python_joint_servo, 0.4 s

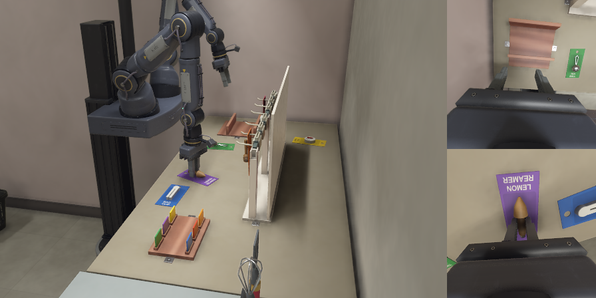R joints 5 51 -25 124 -3 1 5, 329 -297 17, 0 0 -100, -37 -93 0, 17. L joints 12 3 0 136 -37 26 16, 336 280 222, 26 0 -97, 0 -100 0, 59. Torso joints 567. Base. Camera 732 -1627 717, -20 90 -40, 98 21 0
right.servo_j([0.080, 0.883, -0.430, 2.159, -0.053, 0.023, 0.092])
right.gripper.move(0.017)
left.servo_j([0.217, 0.051, 0.003, 2.373, -0.642, 0.461, 0.280])
left.gripper.move(0.059)
torso.move(0.567)
base.move(0.000, 0.000, 0.000)

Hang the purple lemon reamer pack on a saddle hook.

right.servo_j([0.101, 0.776, -0.411, 2.167, -0.055, 0.120, 0.082])
right.gripper.move(0.013)
